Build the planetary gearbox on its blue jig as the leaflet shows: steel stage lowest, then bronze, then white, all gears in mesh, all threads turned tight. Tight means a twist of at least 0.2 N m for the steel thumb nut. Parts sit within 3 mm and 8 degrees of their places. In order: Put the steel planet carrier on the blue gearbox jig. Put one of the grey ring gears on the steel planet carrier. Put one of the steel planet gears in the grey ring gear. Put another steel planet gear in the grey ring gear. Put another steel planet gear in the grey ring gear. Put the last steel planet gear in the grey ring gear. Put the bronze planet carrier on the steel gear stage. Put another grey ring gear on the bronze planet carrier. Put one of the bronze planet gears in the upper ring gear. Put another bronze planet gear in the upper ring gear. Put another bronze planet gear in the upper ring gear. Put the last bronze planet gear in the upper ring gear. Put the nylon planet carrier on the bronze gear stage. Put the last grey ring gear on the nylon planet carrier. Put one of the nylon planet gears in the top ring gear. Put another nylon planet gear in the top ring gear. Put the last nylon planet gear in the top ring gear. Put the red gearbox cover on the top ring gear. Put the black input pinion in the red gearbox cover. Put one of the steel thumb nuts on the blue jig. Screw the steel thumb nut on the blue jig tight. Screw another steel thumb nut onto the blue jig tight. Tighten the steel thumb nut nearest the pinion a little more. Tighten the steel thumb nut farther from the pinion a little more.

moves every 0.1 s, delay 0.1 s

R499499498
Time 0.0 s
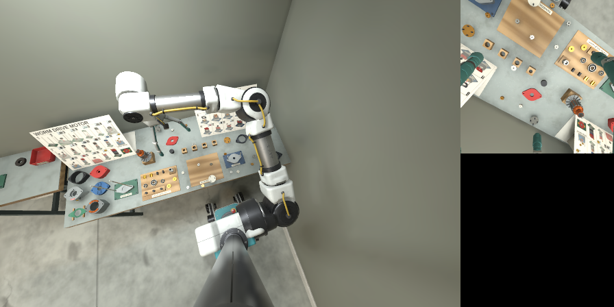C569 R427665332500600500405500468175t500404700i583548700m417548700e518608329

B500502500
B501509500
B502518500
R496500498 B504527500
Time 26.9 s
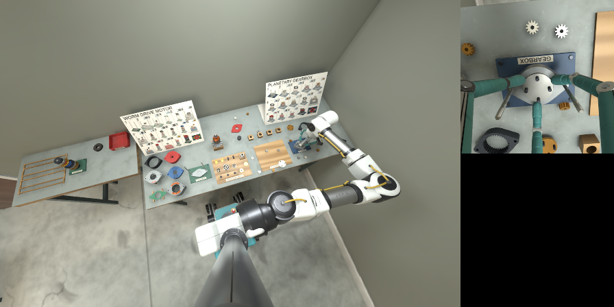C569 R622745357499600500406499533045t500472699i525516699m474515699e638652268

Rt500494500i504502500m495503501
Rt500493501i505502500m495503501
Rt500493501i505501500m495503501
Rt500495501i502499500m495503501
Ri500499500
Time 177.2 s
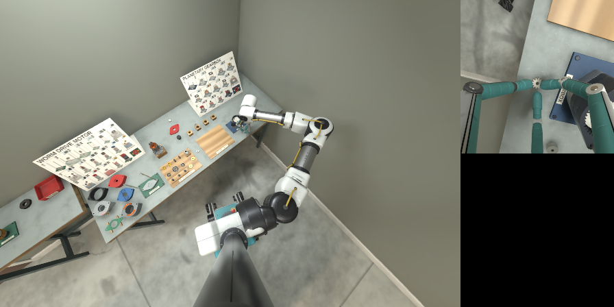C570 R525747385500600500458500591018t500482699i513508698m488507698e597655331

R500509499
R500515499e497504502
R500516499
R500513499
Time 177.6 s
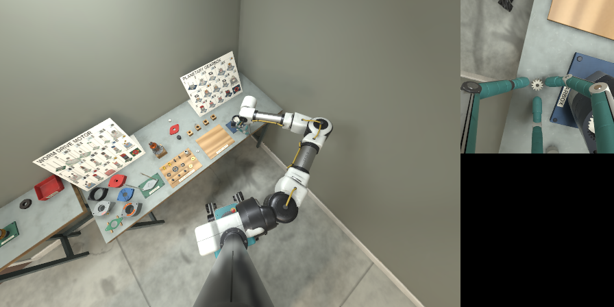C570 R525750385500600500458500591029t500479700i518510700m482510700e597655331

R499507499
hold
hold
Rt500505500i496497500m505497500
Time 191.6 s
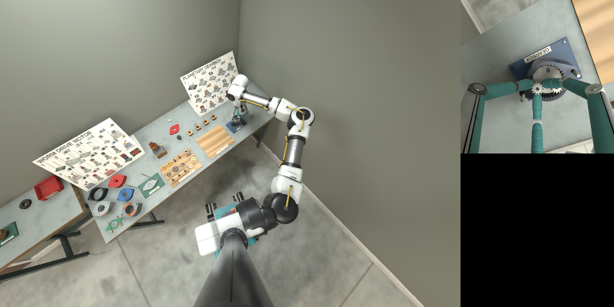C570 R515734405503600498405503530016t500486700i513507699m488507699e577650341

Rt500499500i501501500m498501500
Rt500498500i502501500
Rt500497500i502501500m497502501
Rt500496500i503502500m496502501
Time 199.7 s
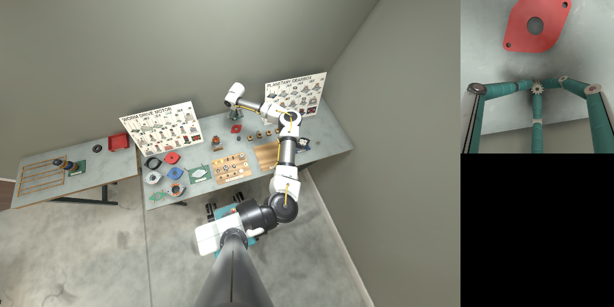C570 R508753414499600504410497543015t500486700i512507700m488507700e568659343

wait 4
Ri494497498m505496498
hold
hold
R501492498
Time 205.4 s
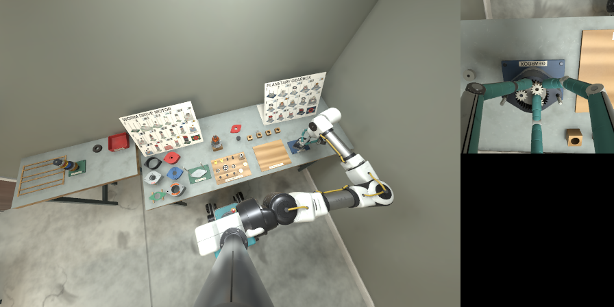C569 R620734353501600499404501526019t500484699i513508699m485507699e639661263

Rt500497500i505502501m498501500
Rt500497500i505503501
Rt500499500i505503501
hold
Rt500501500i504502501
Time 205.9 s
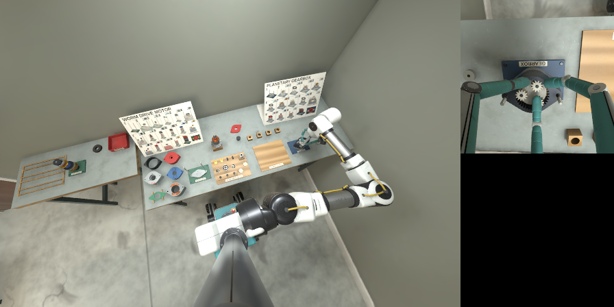C569 R620734353501600499404501526025t500480699i516509699m483509699e639661263

Ri504502501
Ri501500500
Ri498499499
R498495499t500499500
R496487500i498499500e499503503
R492481502m499501500
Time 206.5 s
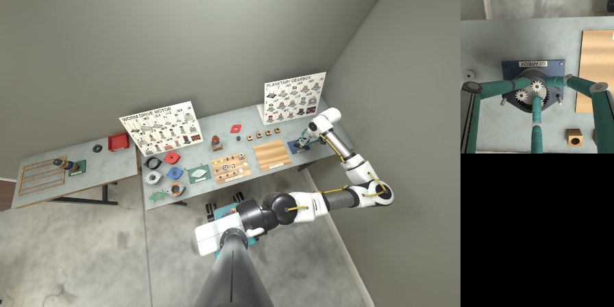C569 R620734353501600499404501526026t500480699i518510699m483509699e639661263

R485478504500501500500
R478480507500502500500t500499500i502501500m498502500
R471484509500504500500
R464490511500506500500t500497500i503502500m497502500
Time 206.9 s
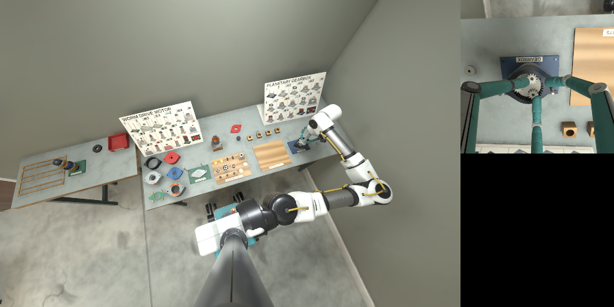C569 R616728354501600499404501527028t500479699i517510700m482510699e638661265

R457495514500507500500t500497500
R449500517500509500500t500495500i504502500m496503500
R442504520500510500500
R437508521501511500500t500495500i504502500m496503500
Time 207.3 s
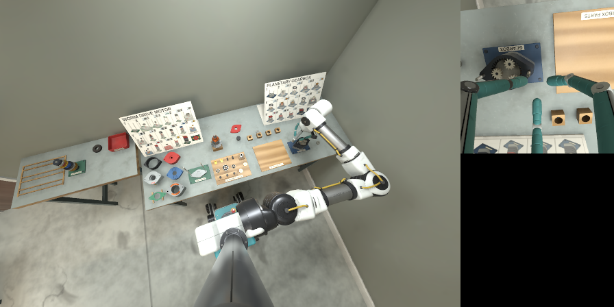C569 R604726359501600499406502534036t500475699i521512700m479512699e637659274

R434510522501511501500i504502500m497502500
R433511522501511501500t500495500i504503500m496502500
R433511522501511501500i504502500m496502500
R433511522500511501500t500496500i504502500m496502500e473491552
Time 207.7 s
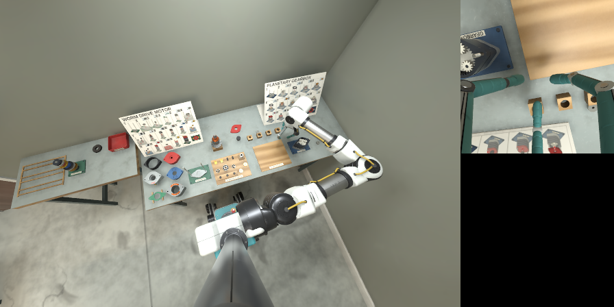C569 R584729366501600500411501545047t500470700i526515700m474515699e632656288

R433511523500512501500t500496500i504502500m496502500e469489552
R433510523501512501500t500495500i504502500m496502500
R433510522501512500500t500495500i504503500m496502500
R433510522501511500500t500496500i504502500m496502500
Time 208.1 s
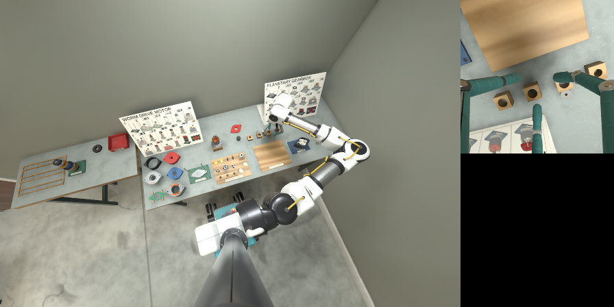C569 R566733373501600499416501555056t500465700i530517700m470517699e623653305

R432511522501511500500t500496500i504503500m496503500
R432511523501511501500t500496500i504502500m496503500
R432511522501511501500t500495500i504503500m496503500
R433511522501512501500t500496500i504502500m496502500e449500539
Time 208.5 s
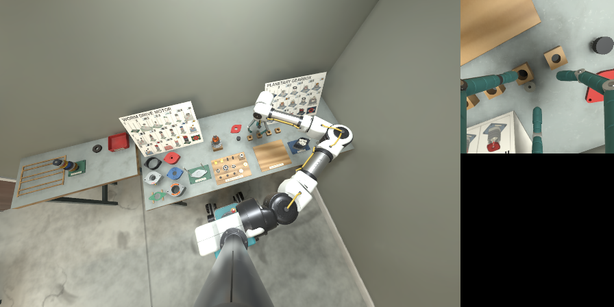C570 R542737381501600499425501566069t500459700i535520700m465521699e609651321

R433511522501512501500t500495500i505503500m495502500
R438511521501511501500t500496500m496502500
R446512517501509501500t500496500i503502500m497502500
R459512513500507501500t500498500m498501500
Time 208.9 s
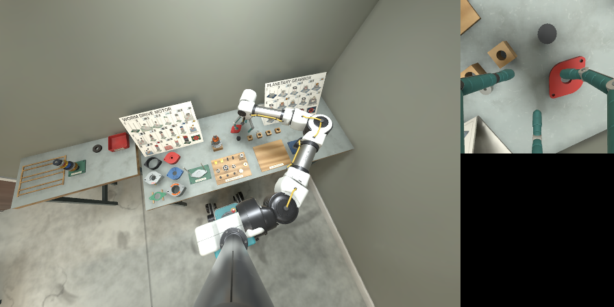C570 R521741389501600500434501575081t500453699i541524700m460523699e592652333

R472512508
R484510504
R492506501501501500500
hold
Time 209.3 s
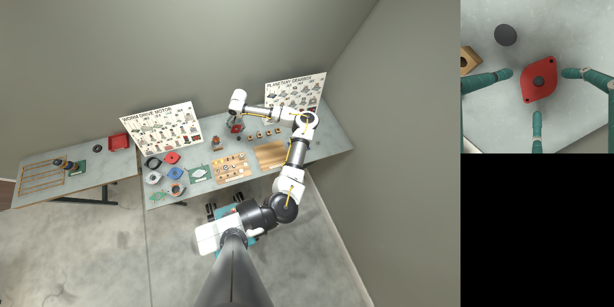C570 R511746393500600499439501579084t500451699i542524700m458524699e583654338

hold
hold
hold
R500506499
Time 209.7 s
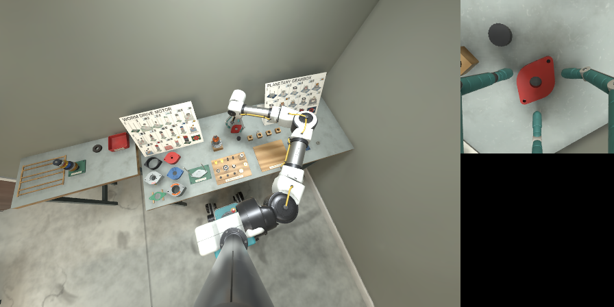C570 R510747393500600500439500579084t500451699i542524700m458524699e582655339

R500514499
R500518499
R499517499
R499510498
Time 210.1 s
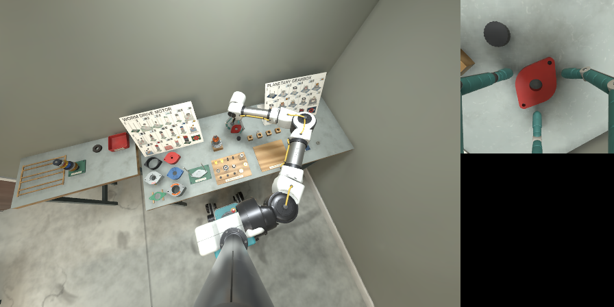C570 R510751393500600500439500579084t500451699i542524700m458524699e582656339

R500505498
Re500499500
hold
hold
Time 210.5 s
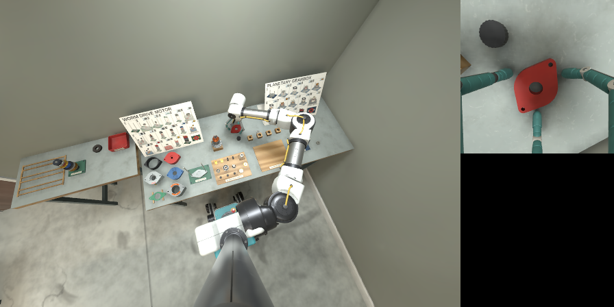C570 R510753393500600500439500579084t500451699i542524700m458524699e582658339

hold
hold
R499499499t500506500i495497500m505497500
Rt500511500i491494500m510495500
Rt500504500i495497500m505497500
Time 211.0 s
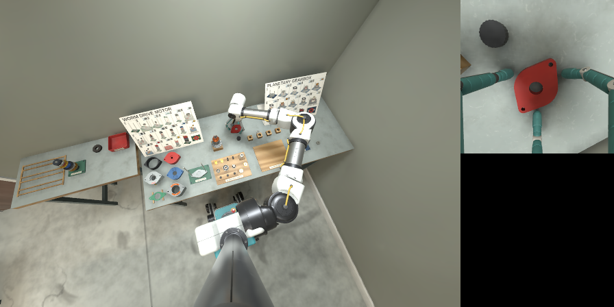C570 R510753393500600500439500579079t500455700i540523700m460523699e582657339

Rt500508499i489493499m511494499
Rt500511498i485491497m514491497
hold
Rt500512498i486492497m514491497
hold
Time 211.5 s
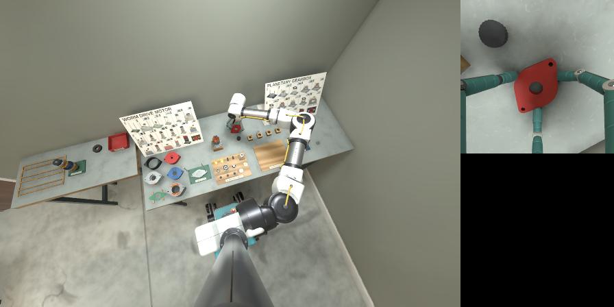C570 R510753393500600500439500579066t500460699i534520699m467520699e581657339

Rt500512498
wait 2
Rt500517497i481488496m519487496
R500498499t500518497i480487495m520487495
R503494498i479487495m520486495
R508489496
R519483492500501500500
R532479488500503500500
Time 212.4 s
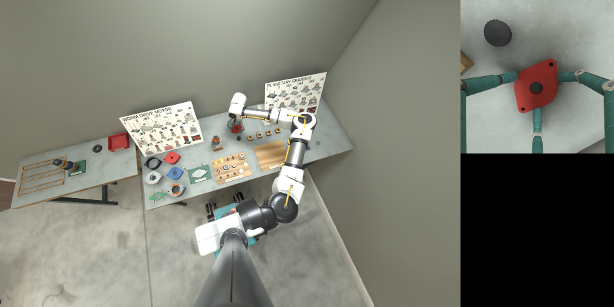C570 R512752392500600500439500579065t500460699i533520699m467520699e583656338

R547478484500505500500i481486495
R558479480500506500500
R565480478500506500500e554493465
R567480477500507500500e552494462
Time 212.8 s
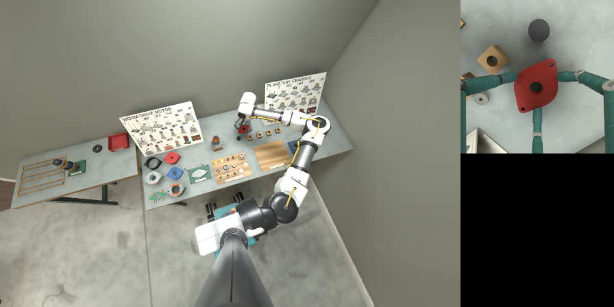C570 R526745388500600500443499582065t500460699i533520699m467520699e595654332

R568481477499507499500
R567481477499507499500
R567481477500507500500
R567481477500506500500
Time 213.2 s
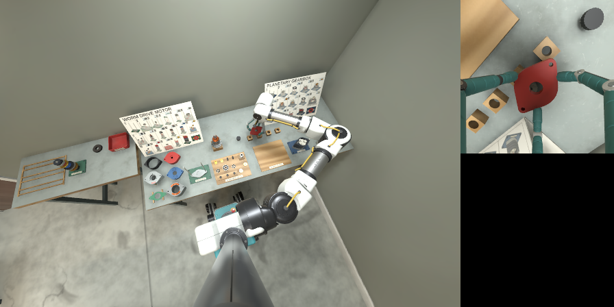C570 R548740382500600500450500586065t500460699i533520699m467520699e611653320

R568480477500507500500i481485495
R568481477500507499500
R567481477499507499500
R567481478499506499500
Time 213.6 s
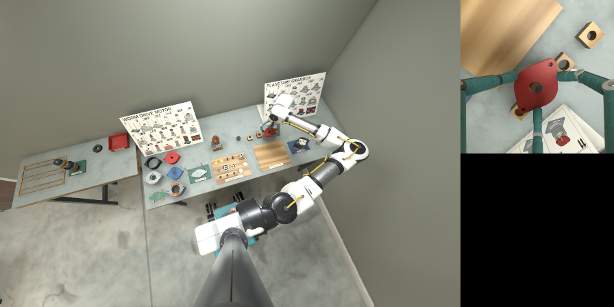C569 R569735375500600501456499590065t500460699i534519699m467520699e624654303

R567481477499506500500
R568481477500507500500e521510451
R568481477500507500500m519485495e518511453
R567481477500507499500e514512456
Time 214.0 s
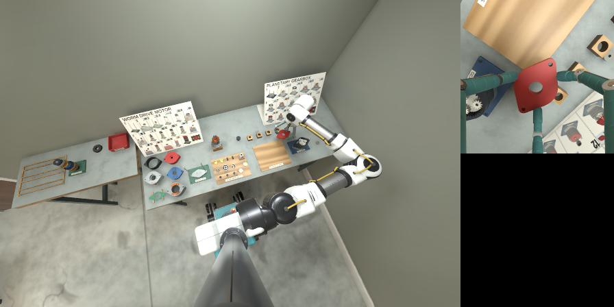C569 R590729368499600500463500593065t500460699i534519699m467520699e632656287

R565483478500506499500e512511459
R561486479500506499500e509510465
R553492482500505500500
R542499485500504500500
